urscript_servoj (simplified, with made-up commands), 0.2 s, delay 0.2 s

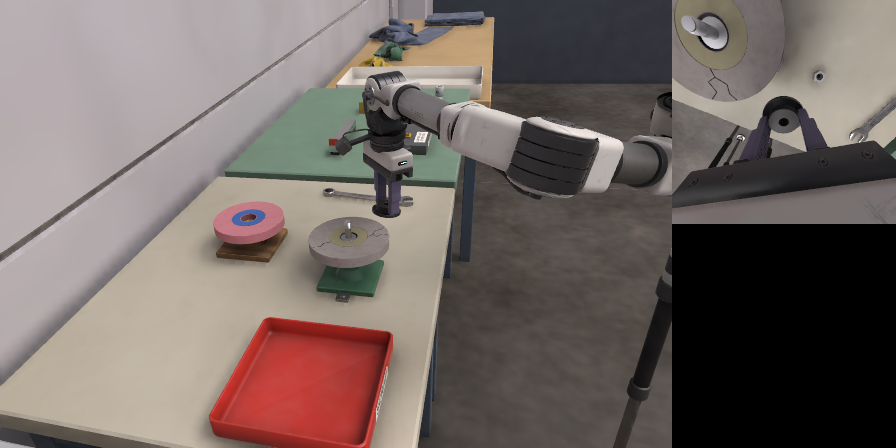R joints -42 107 87 101 73 89 -91, 733 -87 971, 2 0 -100, 52 -85 1, 39. Torso joints 599. Base. Camera 699 854 1467, 13 -86 -50, -99 -11 -7
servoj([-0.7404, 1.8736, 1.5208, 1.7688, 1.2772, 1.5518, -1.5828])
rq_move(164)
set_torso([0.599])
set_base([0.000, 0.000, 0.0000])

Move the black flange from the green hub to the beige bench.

servoj([-0.7032, 1.7896, 1.6457, 1.8547, 1.3908, 1.4312, -1.6805])
rq_move(254)
set_base([0.000, 0.000, 0.0001])
